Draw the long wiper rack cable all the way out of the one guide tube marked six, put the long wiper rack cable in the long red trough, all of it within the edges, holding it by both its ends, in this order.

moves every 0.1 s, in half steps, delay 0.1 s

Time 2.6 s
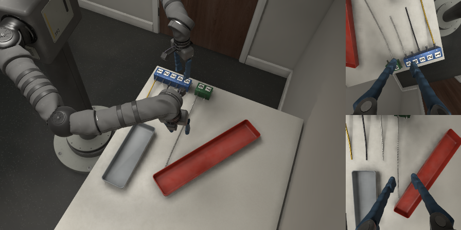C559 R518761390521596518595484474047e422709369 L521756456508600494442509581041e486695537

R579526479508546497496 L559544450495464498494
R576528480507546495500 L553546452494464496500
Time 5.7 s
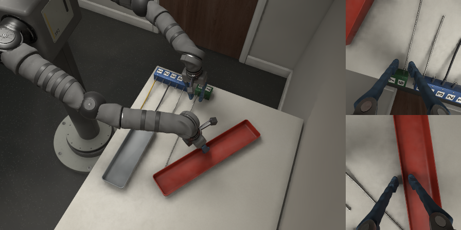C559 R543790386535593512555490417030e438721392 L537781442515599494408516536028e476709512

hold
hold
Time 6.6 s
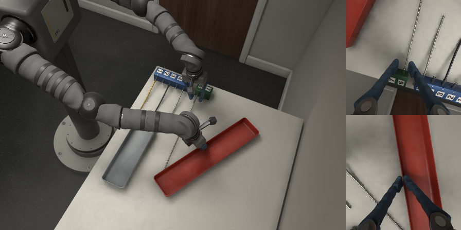C559 R542790387535593513558490419001e437721391 L537781442515599494408516536028e476709512

R485496512500474500500
R484496514500470500500
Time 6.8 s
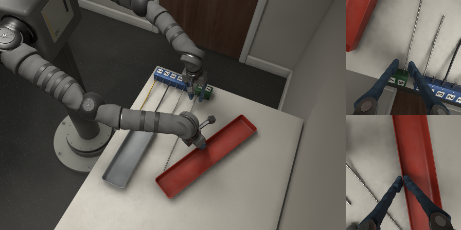C559 R541790388533593516565490425001e437721390 L537781442514599494408516536028e476709512

R482498517500470500500
R484498516500468500500
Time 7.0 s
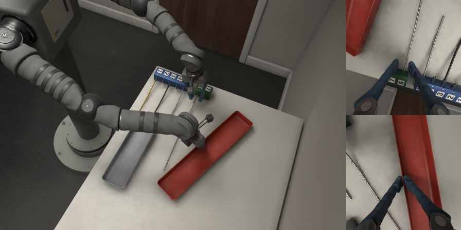C559 R539789389532593519571490431001e436721389 L537781442514599494408516536028e476709512

R482500515500470500500
R485500512500472500500
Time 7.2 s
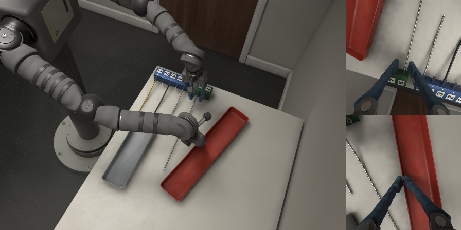C559 R538789390530593522578490438001e436721389 L537781442514599494408516536028e476709512

R487502511500478500500
R490502508500484500500
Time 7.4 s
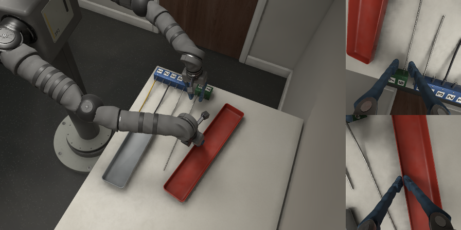C559 R537790391528593524582490444001e436721389 L537781442515599494408516536028e476709512

R494504506500488500500
hold
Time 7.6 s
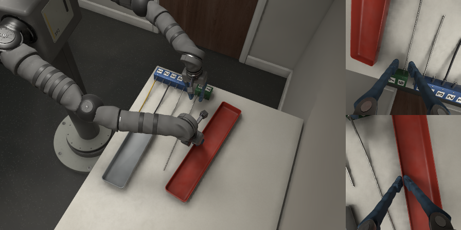C559 R536790392528593525584489447001e436721389 L537781442515599494408516536028e476709512

hold
hold
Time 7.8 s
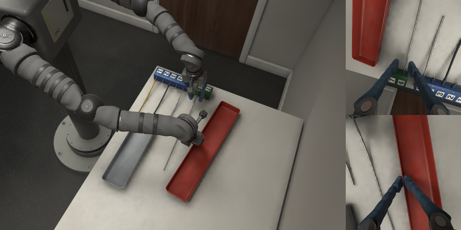C559 R536790392527593525585490448001e436721389 L537781442515599494408516536028e476709512

hold
R500500500500500500521
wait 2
